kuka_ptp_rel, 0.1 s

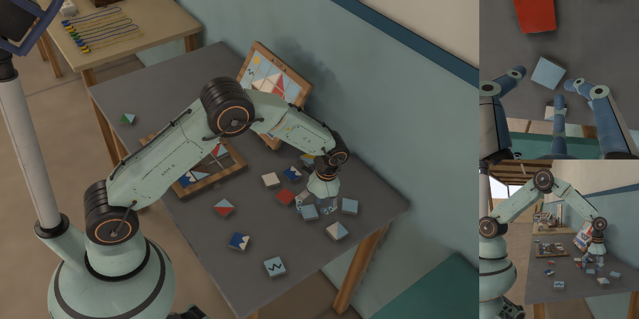R joints 35 39 86 6 48 2, 447 -329 42, 0 -1 -100, 76 -65 0, 50, tips 0 -64 147, 15 9 146, -15 9 146. Torso joints 270. Base. Camera -298 -577 1074, 54 40 -74, 60 -80 1

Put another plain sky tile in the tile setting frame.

PTP_REL {A1 -0.03, A2 0.57, A3 -0.02, A4 0.05, A5 -0.55, A6 -0.04}
GRIP(50.1)
